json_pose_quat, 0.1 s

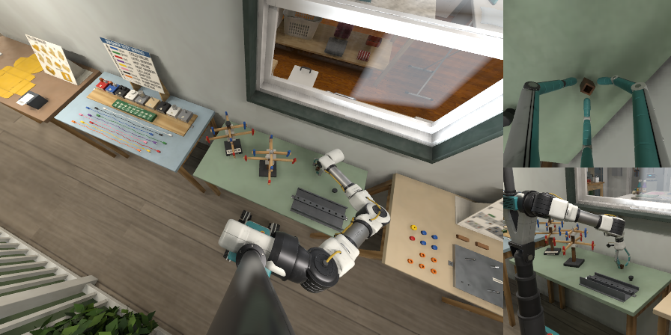R 662 -253 26, 17 1 -99, 98 4 17, 48, tips 0 -31 200, 26 15 199, -26 15 199. Base. Camera 38 14 1180, 35 15 -92, 39 -92 -1
{"arm": {"position": [0.662, -0.253, 0.026], "rotation": [0.059, 0.690, 0.718, 0.062], "gripper": 0.048, "thumb": [0.000, -0.031, 0.200], "index": [0.026, 0.015, 0.199], "middle": [-0.026, 0.015, 0.199]}, "base": [0.000, 0.000, 0.000]}

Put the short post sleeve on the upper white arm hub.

{"arm": {"position": [0.662, -0.253, 0.025], "gripper": 0.040, "thumb": [0.000, -0.026, 0.200], "index": [0.022, 0.012, 0.199], "middle": [-0.022, 0.013, 0.199]}}
